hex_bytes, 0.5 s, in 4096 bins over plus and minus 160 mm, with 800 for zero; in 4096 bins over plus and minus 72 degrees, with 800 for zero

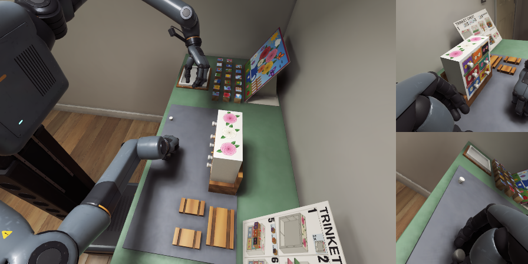R -115 687 445, 0 100 0, 31 0 95, 22, tips 17 27 123, 25 65 125, 6 66 125, -13 40 66. L -16 479 661, -29 91 -30, -73 0 69, 25, tips 17 -26 123, 25 -67 125, 6 -67 124, -13 -40 66. Base. Camera 719, 1 77 64, 100 -2 0

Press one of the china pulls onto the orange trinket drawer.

800800800800800800E7A80182F8018017CD804800799802800800800800800800800800800BCE800800800800800800800800800800800800800800800
